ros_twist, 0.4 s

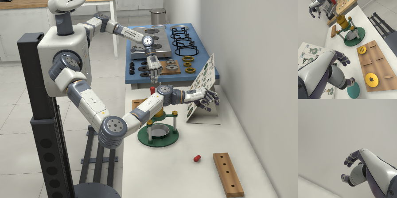R 688 -207 288, 71 -7 -70, 70 2 71, 30, tips 15 24 124, 23 69 125, 7 69 126, -10 40 66, -21 40 59. L 444 355 173, 0 0 -100, -26 97 0, 46, tips 15 -17 124, 24 -77 126, 7 -77 125, -10 -40 66, -22 -39 60. Base. Camera 390 -1558 1047, 1 89 -47, 100 -4 -4

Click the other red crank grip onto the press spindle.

right_twist: {linear: {x: -0.067, y: -0.051, z: -0.274}, angular: {x: 0.63, y: 1.13, z: -0.99}}
right_gripper: {position: 0.030}
right_thumb: {thumb_x: 0.000, thumb_y: 0.000, thumb_z: 0.000}
right_index: {index_x: 0.000, index_y: 0.000, index_z: 0.000}
right_middle: {middle_x: 0.000, middle_y: 0.000, middle_z: 0.000}
right_ring: {ring_x: 0.000, ring_y: 0.000, ring_z: 0.000}
right_little: {little_x: 0.000, little_y: 0.000, little_z: 0.000}
left_twist: {linear: {x: 0.000, y: 0.000, z: 0.000}, angular: {x: 0.00, y: 0.00, z: 0.00}}
left_gripper: {position: 0.045}
left_thumb: {thumb_x: 0.000, thumb_y: 0.000, thumb_z: 0.000}
left_index: {index_x: 0.000, index_y: 0.000, index_z: 0.000}
left_middle: {middle_x: 0.000, middle_y: 0.000, middle_z: 0.000}
left_ring: {ring_x: 0.000, ring_y: 0.000, ring_z: 0.000}
left_little: {little_x: 0.000, little_y: 0.000, little_z: 0.000}
cmd_vel: {linear: {x: 0.000, y: 0.000}, angular: {z: 0.000}}
